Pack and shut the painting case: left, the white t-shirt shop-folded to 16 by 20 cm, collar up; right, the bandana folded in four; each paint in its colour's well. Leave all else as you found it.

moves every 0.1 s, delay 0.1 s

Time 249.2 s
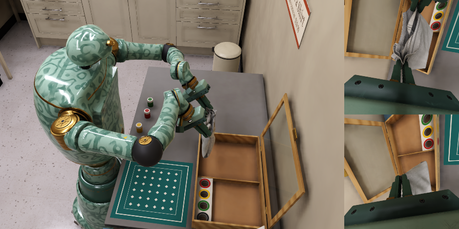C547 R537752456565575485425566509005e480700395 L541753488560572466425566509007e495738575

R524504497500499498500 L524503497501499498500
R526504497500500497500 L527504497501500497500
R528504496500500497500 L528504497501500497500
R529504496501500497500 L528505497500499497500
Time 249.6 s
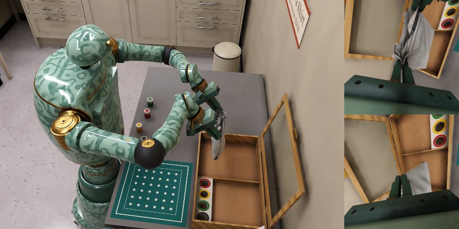C547 R548754454567573485427568509005e481704396 L552755487562571467427568509007e496739571

R528505496501500497500 L528505497500499497500
R528506497 L528506496
R529506497500499497500 L529506497500500497500
R529507496 L529507497
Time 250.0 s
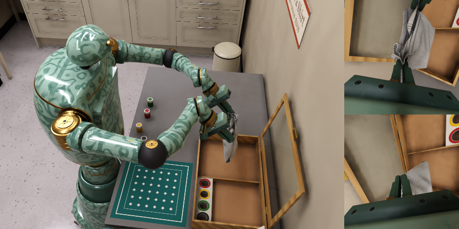C547 R561757453569571486429570509005e483709399 L565758485564569468429570509007e498739566

R528508497500500497500 L528508497500500497500
R527509497500500497500 L528508497499500497500
R527510497500500497500 L527510497499500497500
R526511497499500497500 L526511497
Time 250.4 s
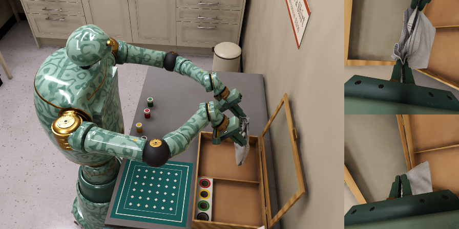C547 R574761451571569486431572509005e485714404 L578762484567567467432572509007e499740560

R526512497499500497500e504508518 L525513497500500497500
R526514497500500497500 L525515497
R526515497 L525517497
R523518497500500498500 L523519497500500498500
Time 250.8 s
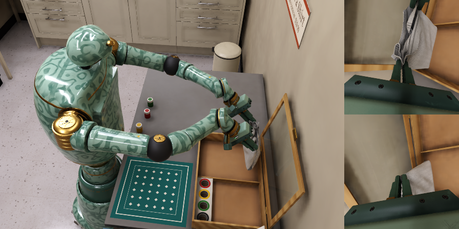C547 R585768449573567485434574509005e487719412 L589768482568565467434574509007e500740552

R519520498 L518521498
R507522500500500500500 L506522499500500500500
R495523501501500502500 L493522501500499503500
R484521502501500504500 L483521502500499505500
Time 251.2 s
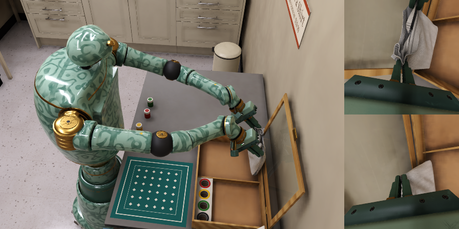C547 R591778449573567485433574509005e488726422 L595778482568565467434574509007e499740544

R477520503501500506500 L478519503501500506500
R474517503501500508500 L475516503501500507500
R473515503501500509500e498499486 L473515504501500508500
R473515504501500509500 L473515503501500509500
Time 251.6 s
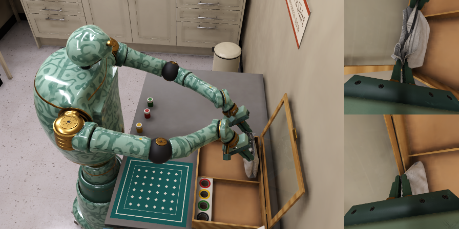C547 R582786450566574486427567510005e487729417 L585786483562572468427567509007e498746548

R474516504501500509500 L475516503501500510500
R476518503502500510500 L476518503501500510500
R477519503502500510500 L477519502501500510500
R477519503501500510500 L477520502501500510500
